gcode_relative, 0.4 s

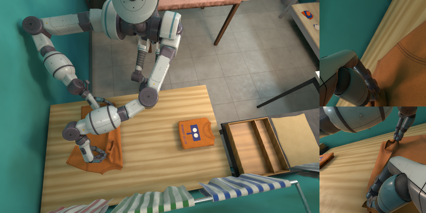R 621 -108 821, -32 70 -64, 92 38 -5, 0, tips 20 49 153, 30 61 154, 6 62 153. L 948 -41 832, -13 48 -87, -93 -36 -6, 0, tips 20 -51 153, 31 -60 154, 6 -62 154. Base. Camera 885 291 1814, -33 -5 -94, -24 97 3

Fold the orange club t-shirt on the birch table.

T1 G91 G1 X-8.7 Y6.1 Z0.9 A6.0 B5.6 C-1.2 S0.0
T2 G91 G1 X-0.8 Y2.9 Z4.1 A9.6 B0.7 C-2.4 S0.4
